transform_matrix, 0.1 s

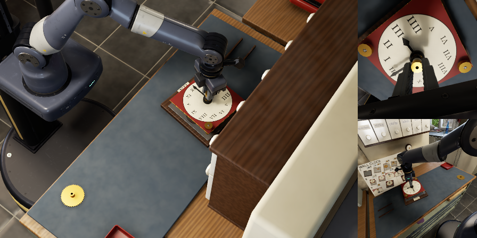R 564 210 112, 0 0 -100, 89 -45 0, 18. Base. Camera 991 -560 1478, -28 41 -87, 81 59 1
matrix: 0.446 0.895 -0.001 0.564 0.895 -0.446 0.000 0.210 -0.001 -0.001 -1.000 0.112; gripper: 0.018
base: 0.000 0.000 0.000

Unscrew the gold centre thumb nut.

matrix: -0.029 1.000 -0.002 0.563 1.000 0.029 -0.001 0.211 -0.001 -0.002 -1.000 0.112; gripper: 0.012
